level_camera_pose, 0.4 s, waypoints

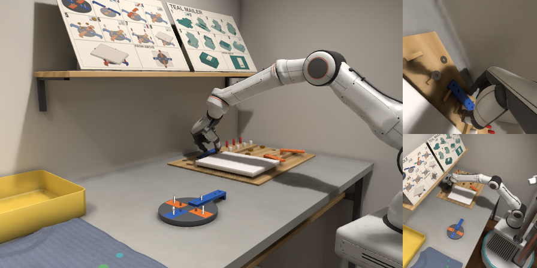R 42 324 1421, 34 85 41, -78 1 63, 28, tips 21 32 176, 22 101 178, 9 62 105, -14 57 94, -30 56 84. Base. Camera 358, 0 18 98, 100 0 0
R510581605534585541422501563028t500500500i500500500m500500500r500500500l500500500 B500500500

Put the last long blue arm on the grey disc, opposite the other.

R510581605534585541422501563027t500501500r500500499
